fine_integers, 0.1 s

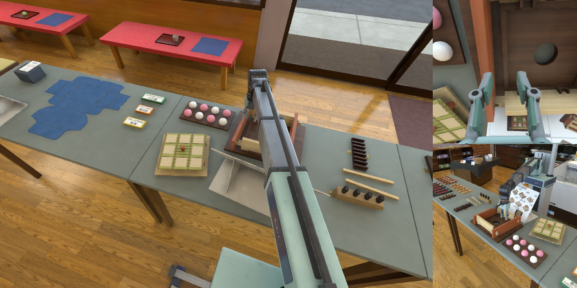R 788 282 133, 0 -1 -100, -1 -100 1, 38. Base. Camera 25 195 886, 57 20 -79, 33 -94 0
78784,28155,13264,31337,-149,10,3761,0,0,0

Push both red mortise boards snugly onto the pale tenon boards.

78855,31571,12764,31393,-174,-11,3761,1,-15,0
